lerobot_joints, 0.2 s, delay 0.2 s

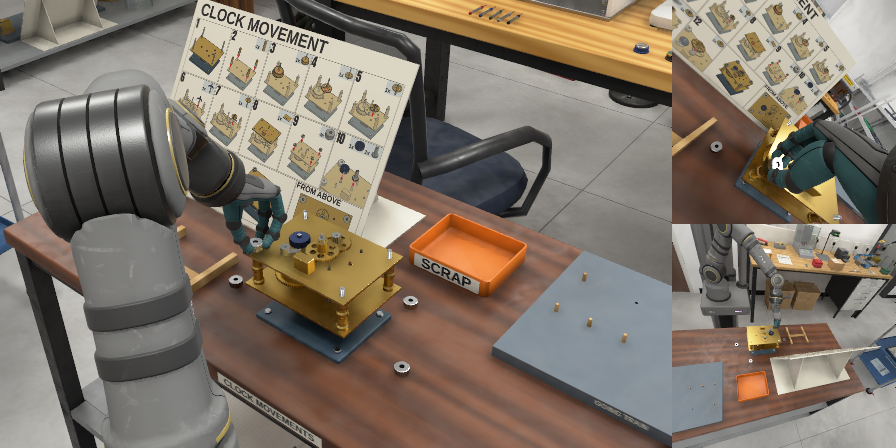R joints -71 16 -23 107 -37 43 81, 412 288 120, 0 -1 -100, 99 -13 0, 10, tips 12 27 104, 21 51 106, 5 50 105. Torso joints 530. Base. Camera -143 -296 702, 63 52 -57, 63 -78 -1
{"j1.pos": -70.6, "j2.pos": 16.0, "j3.pos": -23.5, "j4.pos": 107.4, "j5.pos": -37.0, "j6.pos": 42.7, "j7.pos": 80.6, "grip.pos": 13, "thumb_x.pos": 12.3, "thumb_y.pos": 27.3, "thumb_z.pos": 104.3, "index_x.pos": 20.6, "index_y.pos": 50.7, "index_z.pos": 105.7, "middle_x.pos": 5.4, "middle_y.pos": 49.8, "middle_z.pos": 104.8, "t1.pos": 530.1, "forward.pos": 0.0, "left.pos": 0.0, "turn_left.pos": 0.0}

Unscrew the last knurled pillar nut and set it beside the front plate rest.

{"j1.pos": -41.0, "j2.pos": 8.6, "j3.pos": -2.9, "j4.pos": 115.5, "j5.pos": -2.8, "j6.pos": 19.6, "j7.pos": 3.7, "grip.pos": 0, "thumb_x.pos": 14.1, "thumb_y.pos": 40.4, "thumb_z.pos": 100.3, "index_x.pos": 18.9, "index_y.pos": 41.4, "index_z.pos": 102.5, "middle_x.pos": 5.2, "middle_y.pos": 44.6, "middle_z.pos": 102.8, "t1.pos": 530.1, "forward.pos": -0.1, "left.pos": 0.0, "turn_left.pos": 0.0}
